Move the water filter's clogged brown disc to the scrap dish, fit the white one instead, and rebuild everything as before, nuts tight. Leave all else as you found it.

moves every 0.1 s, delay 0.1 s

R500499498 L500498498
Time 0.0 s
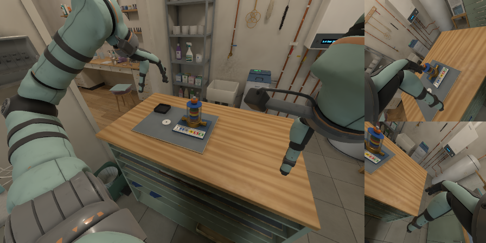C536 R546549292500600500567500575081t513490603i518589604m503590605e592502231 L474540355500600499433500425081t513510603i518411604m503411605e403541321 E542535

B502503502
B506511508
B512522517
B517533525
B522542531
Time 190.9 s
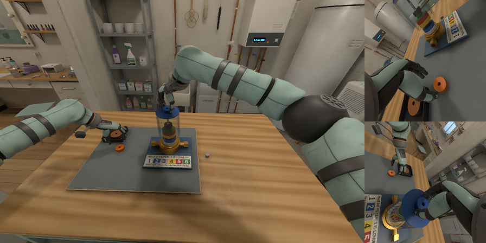C536 R484565360500600500431500572026t513519604i518559605m504558605e560536302 L425606361500600500417500444049t513491604i518430606m503430606e384559280 E501528

R501497498
R501497499
hold
hold
R500499499 L504508495
R500500499 L506518492
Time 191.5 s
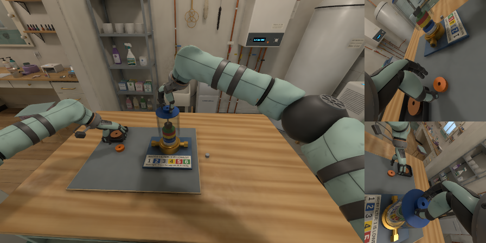C536 R484565360500600500431500572026t513519604i518559605m504558605e560536302 L425606361500600500417500444049t513491604i518430606m503430606e384559280 E501528

R500501499m500495498 L504521494
R501502498 L502518497
R501502498 L501510498
R502504499 L501502499
R502512498
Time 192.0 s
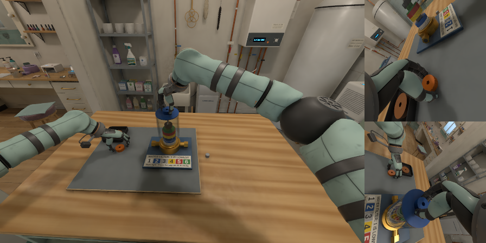C536 R484567361500600500431500572026t513520604i518559605m503558604e559537302 L426615359500600500417500444048t513491604i518430606m503430605e384563279 E501528

R501521498
R501521499 Lm501500500
R501515499
R501507498
hold
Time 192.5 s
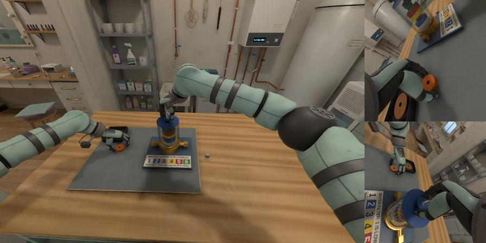C536 R484577361500600500431500572026t513520604i518559605m503558604e561543303 L426615359500600500417500444048t513491604i518430606m504430605e384564279 E501528

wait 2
Rt501515496i499490498m500495499 Lt500497500i500502500m500503500
Rt500505499i500497499m500498499 Lt500491500i500508500m500509500
Rt500499500i500501500m500501500 Lt500488500i500512500m500512500
Rt500499500i500501500m500501500 Lt500498500i500503500m500503500
Rt500498500i500501500m500502500 Lt500495499i500504499m500501499
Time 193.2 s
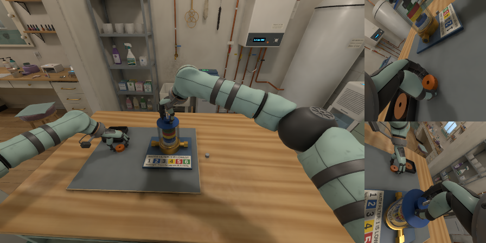C536 R484577361500600500431500572029t513518604i518560605m503559605e561543303 L426615359500600500417500444035t513484604i518436606m504438605e384564279 E501528

Rt500498500i500502500m500502500 L501499498t501489498i500507498m500501499
Rt500494500i500506500m500506500 Lt501484497i500511498m500504499
Rt500494500i500506500m500506500 Lm500504499
Lt501485497i500512498m500506499
hold
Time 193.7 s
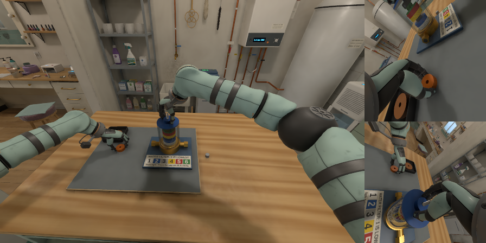C536 R484577361500600500431500572040t513513605i518566605m503565605e561543303 L426616359500600500417500444031t513481604i518437605m504439605e384564279 E501528

R501496499m500501500 L501496499
R501484499 L503485499500496500500
R502470498 L507471499500489500500t502487497i499510498m500504499e497480500
R510463496500502500500 L517461499500476500500t502488498i499508499m500503499
R520467493500505500500 L527457498500465500500t502487497i499510498m500504499
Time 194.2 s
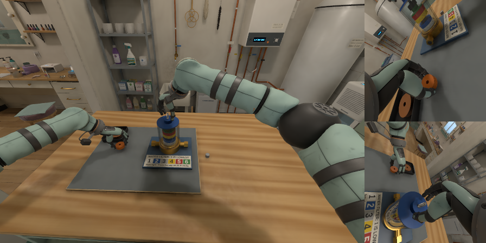C536 R484570361500600500431500572044t513511604i518567605m503567605e560539302 L427610359500600500422500438031t512482604i518438605m504439605e383559278 E501528

R536490490500507500500 L532459498500459500500t501485497i499511498
R551516488500510500500e550504492 L532462499500457500500t501484496m500505498
R555534488500512500500e553511489 L532465501501456500500
R552542488499513500500 L530467501501456500500
R547548489499513500500 L529469500500456499500
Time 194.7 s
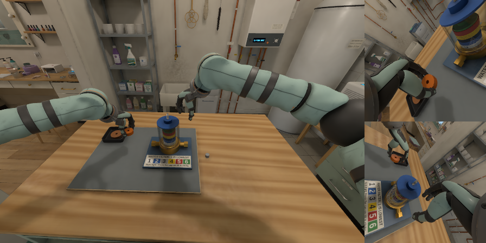C535 R504571356500600501443499582044t513511604i518567605m503567605e580537299 L443589360499600500485500401031t513482604i518438605m504440605e387542284 E501528

R542551489500513500500 L529470500500456499500
R536552490500512499500 L530471499500456500500
R530551492499510499500 L532472499500456501500
R519542494499507500500 L535473499499456501500
R509530496500505500500 L537474499499457500500
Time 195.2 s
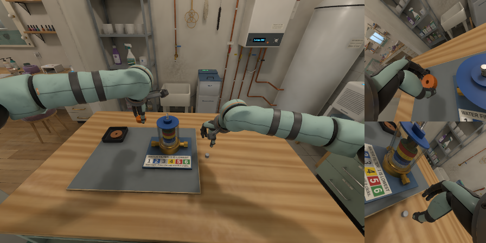C536 R525599351500600500464500593044t513511604i518567605m503567605e598550292 L459574360500600500563500423031t513482604i518438605m503440605e414526297 E501528

R503515498 L539476499500458500500
R500503499 L539480499501462500500
L533489499501471500500
L523499498501481500500
L512502498501491500500
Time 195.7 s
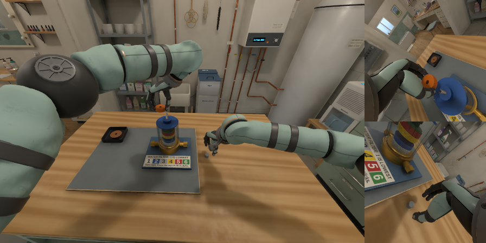C536 R528608351500600500468500595044t513511604i518567605m503567605e599554291 L479563361500600499599500484031t513482604i518438605m503440605e456520298 E501528

L504500499501497500500
L500500498500499499500
L499500498
hold
hold
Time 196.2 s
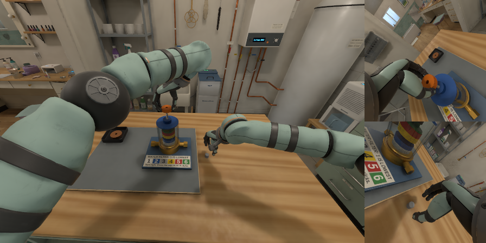C536 R528608351500600500468500595044t513511604i518567605m503567605e599554291 L483564361500600500600500493031t513482604i518438605m503440605e466524297 E501528

hold
hold
hold
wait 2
R497499499
hold
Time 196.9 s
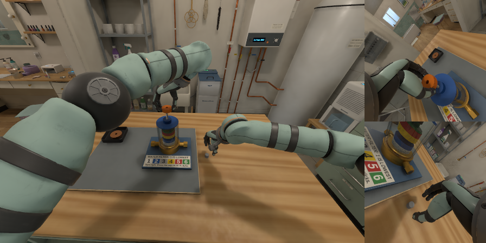C536 R528608351500600500468500595044t513511604i518567605m503567605e599554291 L483564361500600500600500493031t513482604i518438605m503440605e466524297 E501528

hold
L498499498500499500500
L499502497
L500505496
L499503497
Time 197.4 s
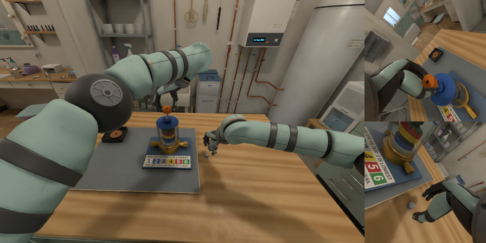C536 R527608351500600500468500595044t513511604i518567605m503567605e599555291 L483565361500600500600500494031t513482604i518438605m503440605e466525297 E501528

hold
hold
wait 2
L497499497
L496499496
hold
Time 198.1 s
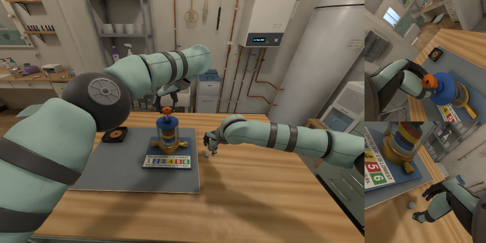C536 R527608351500600500468500595044t513511604i518567605m503567605e599555291 L483566361500600500600500494031t513482604i518438605m503440605e466524297 E501528

hold
hold
L498500498t501481495i500514497m500506499
L498501498t503471489i499521494m500509497
L498502498t503469488i499522493m500510497
L498502497t503471490i499521494
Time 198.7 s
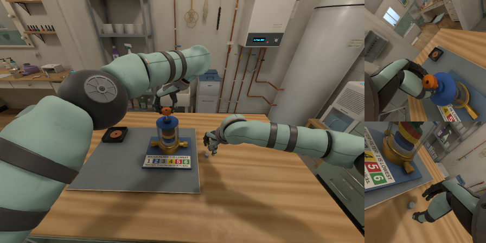C536 R527608351500600500468500595044t513511604i518567605m503567605e599555291 L483567361500600500600500494030t512481604i518438605m503440605e465523297 E501528

L498502497t502479494i500516496m501508498
L498504498t502481495i500514497m501507499
L498512498t502482495i500513497m501506498
L499519499t501484496i499512497m500506498
L498516500t501485496
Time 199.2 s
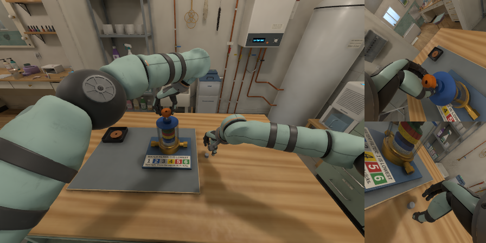C535 R527608351500600500468500595044t513511604i518567605m503567605e599555292 L483569361500600500600500494030t512481604i518438605m504439605e464524298 E501528

L497505500500504500500t500489498i500502500m500507499
R498498499 L497501499500524500500t500491498i500498501m501509498e478481500
L497501498500546500500i500499501
L498497497500555499500t500496500m501506499
L499497498499557499500t499498500i500499501m500505499
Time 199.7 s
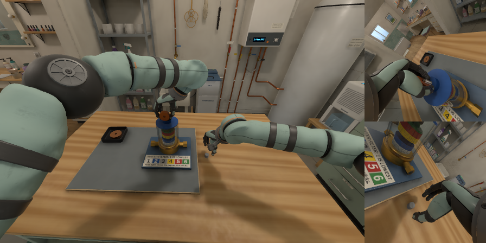C536 R527608351500600500468500595044t513511604i518567605m503567605e598554291 L482574360499600500591501459018t513475603i517448604m503440605e452517297 E501528

L499497498500558499500t499500500i500497501m500504499
L499498499500558499500t499500500
L499498499500557500500t499500500i500497500m500503499
L499498499500557500500t499500500
L498498499499557499500i500498500m500502500
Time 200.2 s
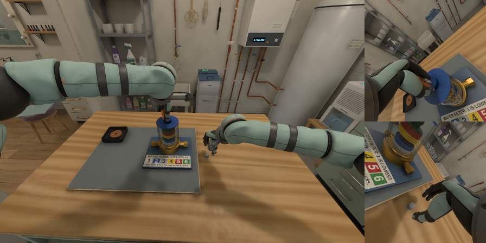C536 R527608351500600500468500595044t513511604i518567605m503567605e599554291 L483573360499600500506500400022t512478604i517445605m503441605e421522297 E501528

L498499500499557499500
L498499501500557499500t500499500
L499499501500557499500
L500499500499557500500t501500500
L500499499500556500500
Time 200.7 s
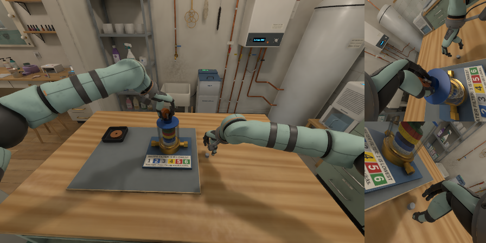C536 R527608351500600500468500595044t513511604i518567605m503567605e599555291 L482573360499600500414499449024t512479604i517443605m503442606e411539299 E501528

L500499499500549499500i500499501
L500498499500540500500t500499500e553506511
L500498499501535501500
L500500497500523501500
L500499496500509501500
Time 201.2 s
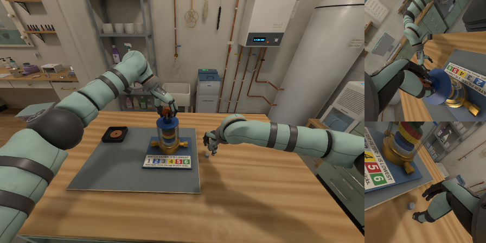C536 R527608351500600500468500595044t513511605i518567605m503567605e599554291 L482573361501600500406501533025t513479605i517442606m503442605e435544305 E501528

L499499497
hold
hold
L500498497500498501500t500499500m500501500e503504499
L500497496500496501500t500501500m500499500e498507501
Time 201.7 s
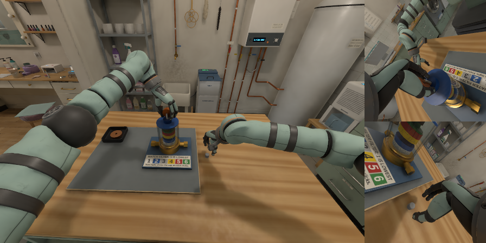C536 R527608351500600500468500595044t513511604i518567605m503567605e599554291 L482573361501600500408501540025t512479605i517442606m503442605e440543305 E501528

L500497497500490500500i500499500e486511499
L499498497501481500500t500502500i500497500m500498500
L498498498501467500500t500503500i500496500m500497500
L498499498500454499500t500506500i500494500m500494500
L499498498500448499500t500508500i500492500m500492500
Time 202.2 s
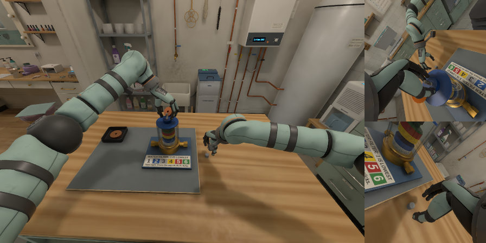C536 R527608351500600500468500595044t513511604i518567605m503567605e599554291 L482573361499600500400499510029t512481605i517440606m503440606e426550304 E501528

L500498498501447499500
L501499498501447499500
L501499499500446499500
L501498499500446499500
L501498499500446499500
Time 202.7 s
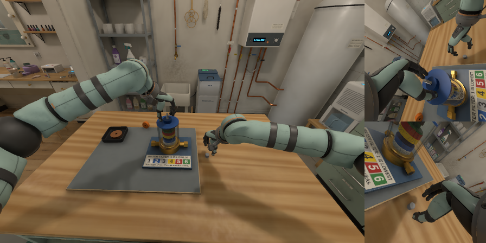C536 R527608351500600500468500595044t513511604i518567605m503567605e599554291 L482573361499600500439499421044t512489605i517432606m503432606e411545300 E501528

L501498499500446500500
L501498499500446500500
L500498499501446500500
L500498499501446501500
L500498499500446501500
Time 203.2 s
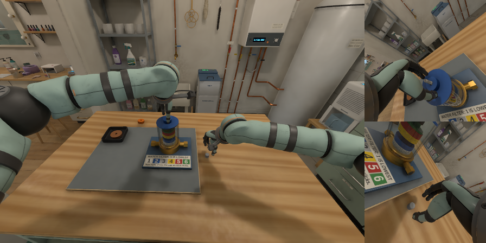C536 R527608351500600500468500595044t513511604i518567605m503567605e599554291 L482573361500600500536500407044t512489605i517432606m503432606e425530301 E501528

L499498499500447500500
L499498499500452500500
L500498498500458500500
Re498501501 L499499497500463501500e556508490
L499498498500478500500
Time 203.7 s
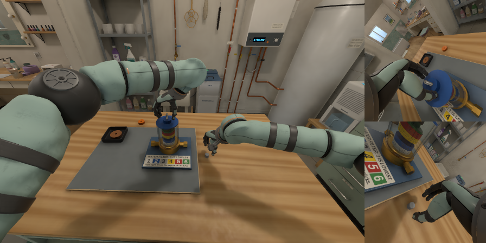C536 R527608351500600500468500595044t513511604i518567605m503567605e599554291 L482573361500600499597500475045t512489605i517432606m503432606e454524300 E501528

L501495498501493500500
hold
hold
hold
hold
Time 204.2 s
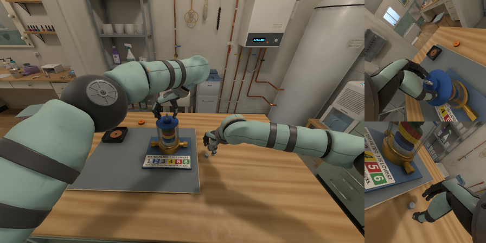C536 R527608351500600500468500595044t513511604i518567605m503567605e599555291 L483573361500600500600500494045t512489605i517432606m503432606e464525298 E501528

hold
L499499499
hold
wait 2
Lt501494500i500505500m500506500
hold
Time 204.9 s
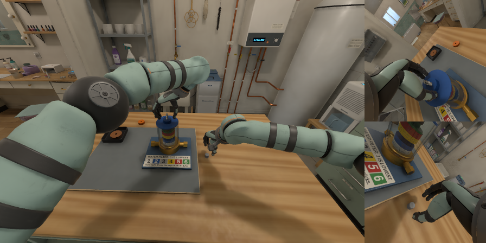C536 R527608351500600500468500595044t513511604i518567605m503567605e599555291 L483573361499600499600501494045t512489605i517432606m503432606e464526298 E501528

Lt500494500i500505500m500506500
Lt500495500i500505500m500505500
Lt500490498i500508499m500504499
Lt500499500i500503500m500502500
L498499498500510500500t500501500
